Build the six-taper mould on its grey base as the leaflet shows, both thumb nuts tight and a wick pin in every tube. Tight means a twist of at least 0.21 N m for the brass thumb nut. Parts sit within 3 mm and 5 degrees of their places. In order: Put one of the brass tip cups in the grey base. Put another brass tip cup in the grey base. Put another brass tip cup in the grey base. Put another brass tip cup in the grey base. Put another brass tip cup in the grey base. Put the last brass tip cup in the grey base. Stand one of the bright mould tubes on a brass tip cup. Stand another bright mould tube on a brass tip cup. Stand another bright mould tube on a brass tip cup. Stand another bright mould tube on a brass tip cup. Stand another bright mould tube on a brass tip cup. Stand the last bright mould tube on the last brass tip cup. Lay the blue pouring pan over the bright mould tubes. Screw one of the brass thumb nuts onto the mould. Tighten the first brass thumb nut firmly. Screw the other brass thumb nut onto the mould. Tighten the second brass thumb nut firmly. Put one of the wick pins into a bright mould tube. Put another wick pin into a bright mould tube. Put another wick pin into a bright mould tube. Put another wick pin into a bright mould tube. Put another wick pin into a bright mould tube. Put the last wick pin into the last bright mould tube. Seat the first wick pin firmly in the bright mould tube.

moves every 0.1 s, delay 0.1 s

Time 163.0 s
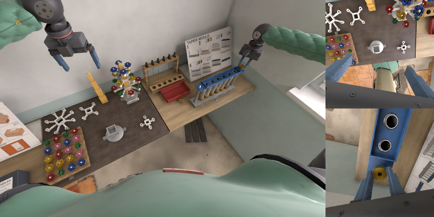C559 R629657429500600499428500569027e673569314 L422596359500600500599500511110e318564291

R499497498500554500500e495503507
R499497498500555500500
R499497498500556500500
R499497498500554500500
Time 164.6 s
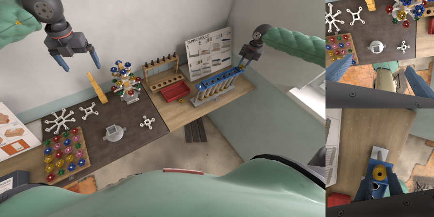C559 R629657429500600501570500429027e673572312 L422596359500600500599500511110e318564291

R499497498501554500500e494505507
R499497498500556500500
R499497498500554501500
R499497498500552500500
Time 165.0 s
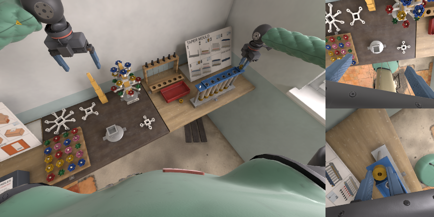C559 R629658429501600500500500400027e673573312 L422596359500600500599500511110e318565290

R499497498500545500500e494504509
R499497499500532500500
R499497499500517500500
hold
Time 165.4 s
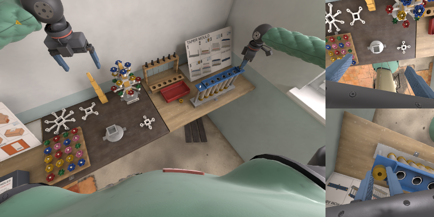C559 R629657429500600500445500416027e673573312 L422596359500600500599500511110e318564291

hold
R499497498500500500510
R499497498500498500500
R499497498500487500500
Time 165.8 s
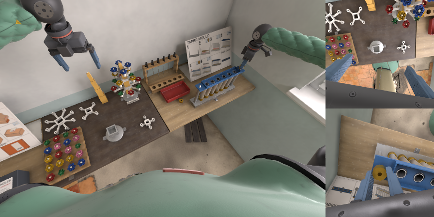C559 R629657429500600500446500416037e673573313 L422596359500600500599500511110e318564291

R499497498500473500500
R499498499500459500500
R499498499500451500500e494501509
R499498499500446500500
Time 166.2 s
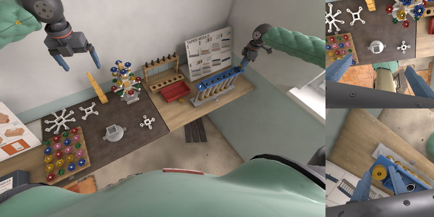C559 R629657430500600500494500400037e673573313 L422596359500600500599500511110e318565291

R499498499500444500500
R499499498500445500500e494501509
R499498499500445500500
R500497499500446500500
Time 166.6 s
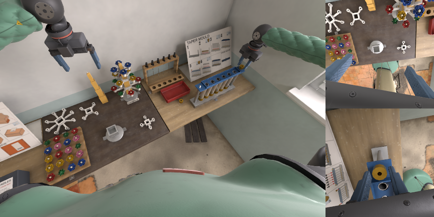C559 R629658430500600500569500427037e673572313 L422596359500600500599500511110e318565291

R499497498500446499500
R499498498500446499500e495500508
R499498499500446500500
R499497499500445500500
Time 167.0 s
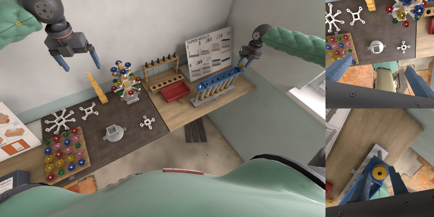C559 R629657430500600500600500498037e673571313 L422596359500600500599500511110e318565291

R499498498500445500500
R499498498500445500500e494500509
R500498499500444500500
R499498499500446499500
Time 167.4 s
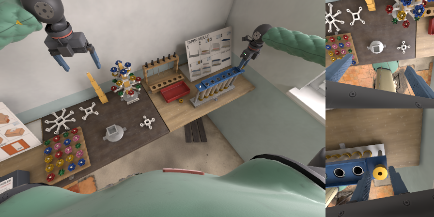C559 R629657430500600500571500570037e673570313 L422596359500600500599500511110e318565291

R499498499500445499500
R499498499500444500500e494501510
R499498499500445500500
R499498498500446500500
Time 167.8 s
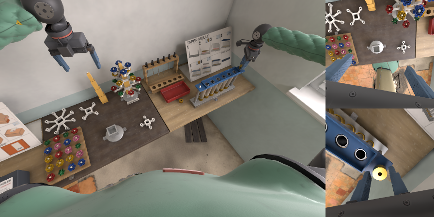C559 R629657430500600500489500599037e673570314 L422596359500600500599500511110e318565291

R499497498500445500500
R500497499500446500500e495501507
R499498499500445500500
R499498499500446500500
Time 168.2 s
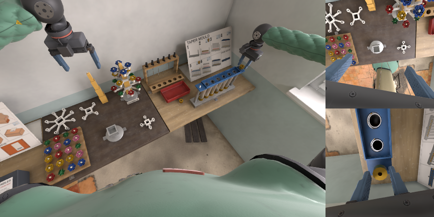C559 R629657430500600500428500570037e673569314 L422596359500600500599500511110e318565291

R499498499500447500500e495501507
R499498499501456500500
R499498499501468500500
R499498498500483500500
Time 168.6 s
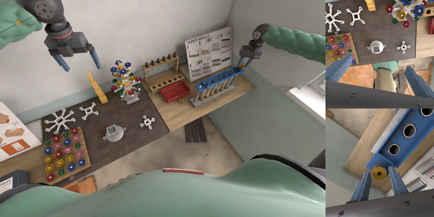C559 R629657430500600500401500512037e673569314 L422596359500600500599500511110e318565291

R499498498500494500500
R499498498
hold
R499498499500501500463
R499498499
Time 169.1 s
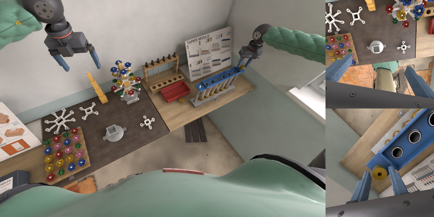C559 R629657429500600500400500507037e673569314 L422596359500600500599500511110e318565291

hold
hold
hold
hold
R499498499500502500500
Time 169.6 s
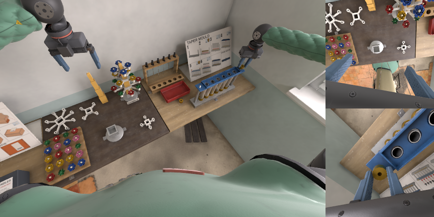C559 R629657430500600500400500508029e673569314 L422596359500600500599500511110e318565291

R499498499500513500500
R499498499500527500500
R499498498500541500500e494502508
R499498498500549500500
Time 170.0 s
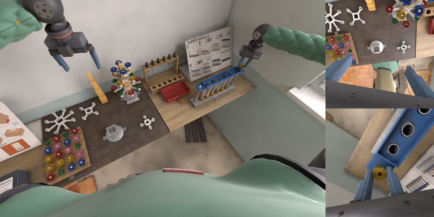C559 R629657430500600500409500541029e673569314 L422596359500600500599500511110e318565291

R499498499500554500500
R499498499500555500500
R499498498500555500500e494504508
R499498498500555500500
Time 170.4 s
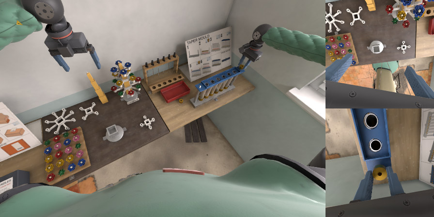C559 R629657430500600500465500594029e673570314 L422596359500600500599500511110e318565291

R499498498500556500500
R499498498500555500500
R499498498500555500500e494504508
R499498498500554500500
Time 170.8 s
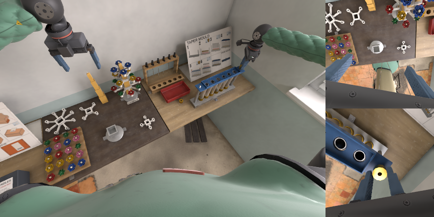C559 R629658429500600500543500590029e673570313 L422596359500600500599500511110e318565291

R499498498500555500500
R499498498500554500500e494505508
R499498498500555500500
R499498498500555500500
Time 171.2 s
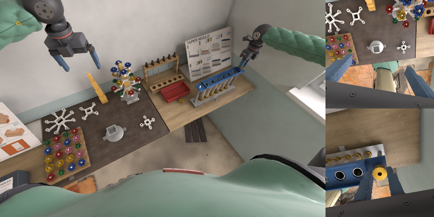C559 R629658430500600500598500522029e673571313 L422596359500600500599500511110e318565291

R499498498500555500500
R499498498500555500500e494504508
R499498498500556500500
R499498498500555500500
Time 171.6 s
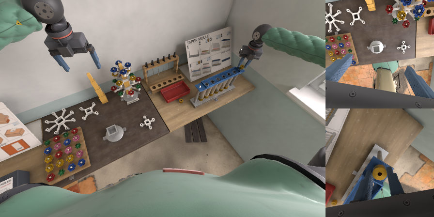C559 R629658430500600500583500445029e673572313 L422596359500600500599500511110e318565291

R499498498500555500500
R499498498500555500500e494504508
R499498498500555500500
R499498498500555500500
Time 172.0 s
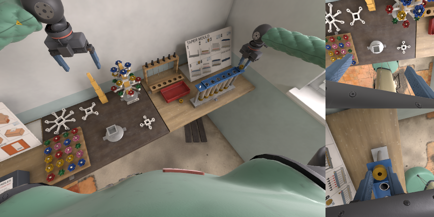C559 R629658429500600500520500402029e673573313 L422596359500600500599500511110e318565291

R499498498500556500500
R499498498500554500500e494505508
R499498498500543500500
R499498498500532500500
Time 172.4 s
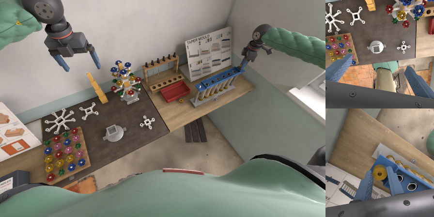C559 R629658429500600500452500412029e673573313 L422596359500600500599500511110e318565291

R499498498500518500500
hold
hold
hold
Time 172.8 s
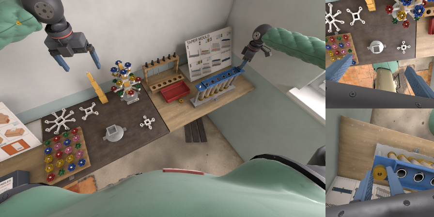C559 R629658429500600500443500418029e673574312 L422596359500600500599500511110e318565291

R499498499500499500510
R499498499500497500508
R499498499500486500500
R499498499501473500500
R499498499501459500500e495500508
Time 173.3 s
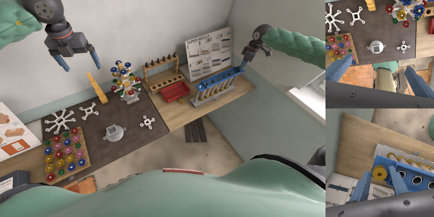C559 R629658430500600500468500405039e673574313 L422596359500600500599500511110e318565291

R499498499500450499500
R499497499500446499500
R499498498500445500500
R499498498500443500500e495500508
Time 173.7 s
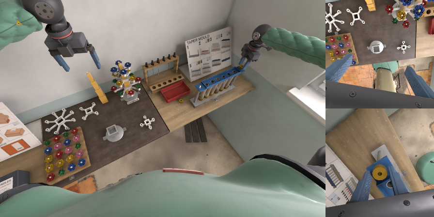C559 R629658430500600500544500410037e673573313 L422596359500600500599500511110e318565291

R499498498500443500500
R499497499500443499500
R499498499500445499500
R499498499500444500500e494500510
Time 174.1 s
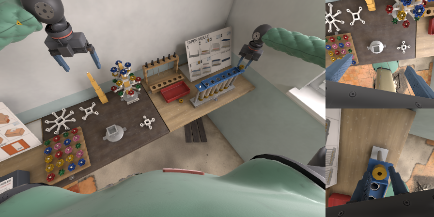C559 R629658430500600501592500461037e673572313 L422596359500600500599500511110e318565291

R499498498499444500500
R500497499500444500500
R499499498500445500500
R499498498500445499500e495500508
